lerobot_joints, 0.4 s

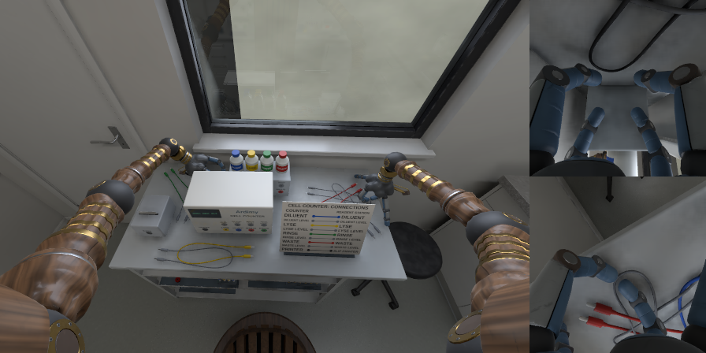R joints 58 62 -98 60 69 -70 -94, 716 -534 830, 0 0 -100, -22 98 0, 9, tips 0 -14 162, 146 0 157, 0 15 162, -146 0 157. L joints 33 60 -81 35 107 -73 -146, 812 246 884, -2 -64 -76, 72 52 -46, 69, tips 0 45 179, 44 0 179, 0 -44 179, -44 0 179. Torso joints 503. Base. Head 0 50. Camera 115 0 1742, 64 0 -77, 0 -100 0
{"right_j1.pos": 57.6, "right_j2.pos": 62.5, "right_j3.pos": -98.1, "right_j4.pos": 60.5, "right_j5.pos": 68.6, "right_j6.pos": -70.0, "right_j7.pos": -94.1, "right_grip.pos": 5, "right_thumb_x.pos": 0.0, "right_thumb_y.pos": -13.8, "right_thumb_z.pos": 162.2, "right_index_x.pos": 146.4, "right_index_y.pos": 0.0, "right_index_z.pos": 157.1, "right_middle_x.pos": 0.0, "right_middle_y.pos": 14.9, "right_middle_z.pos": 162.1, "right_ring_x.pos": -146.4, "right_ring_y.pos": 0.0, "right_ring_z.pos": 157.1, "left_j1.pos": 33.0, "left_j2.pos": 59.6, "left_j3.pos": -81.1, "left_j4.pos": 35.1, "left_j5.pos": 107.0, "left_j6.pos": -73.5, "left_j7.pos": -146.3, "left_grip.pos": 35, "left_thumb_x.pos": 0.0, "left_thumb_y.pos": 44.6, "left_thumb_z.pos": 178.9, "left_index_x.pos": 44.1, "left_index_y.pos": 0.0, "left_index_z.pos": 178.9, "left_middle_x.pos": 0.0, "left_middle_y.pos": -44.2, "left_middle_z.pos": 178.9, "left_ring_x.pos": -44.2, "left_ring_y.pos": 0.0, "left_ring_z.pos": 178.9, "t1.pos": 502.6, "forward.pos": 0.0, "left.pos": 0.0, "turn_left.pos": 0.0, "pan.pos": 0.1, "tilt.pos": 50.1}

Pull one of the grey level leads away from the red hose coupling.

{"right_j1.pos": 57.5, "right_j2.pos": 62.3, "right_j3.pos": -98.1, "right_j4.pos": 60.0, "right_j5.pos": 68.7, "right_j6.pos": -69.9, "right_j7.pos": -94.2, "right_grip.pos": 0, "right_thumb_x.pos": 0.0, "right_thumb_y.pos": -7.0, "right_thumb_z.pos": 163.1, "right_index_x.pos": 145.9, "right_index_y.pos": 0.0, "right_index_z.pos": 157.7, "right_middle_x.pos": 0.0, "right_middle_y.pos": 8.3, "right_middle_z.pos": 163.0, "right_ring_x.pos": -145.9, "right_ring_y.pos": 0.0, "right_ring_z.pos": 157.6, "left_j1.pos": 32.9, "left_j2.pos": 59.6, "left_j3.pos": -81.1, "left_j4.pos": 35.1, "left_j5.pos": 107.0, "left_j6.pos": -73.5, "left_j7.pos": -146.3, "left_grip.pos": 35, "left_thumb_x.pos": 0.0, "left_thumb_y.pos": 44.3, "left_thumb_z.pos": 179.2, "left_index_x.pos": 44.5, "left_index_y.pos": 0.0, "left_index_z.pos": 179.0, "left_middle_x.pos": 0.0, "left_middle_y.pos": -44.5, "left_middle_z.pos": 179.0, "left_ring_x.pos": -44.5, "left_ring_y.pos": 0.0, "left_ring_z.pos": 179.0, "t1.pos": 502.3, "forward.pos": 0.0, "left.pos": 0.1, "turn_left.pos": 0.0, "pan.pos": 0.1, "tilt.pos": 50.1}
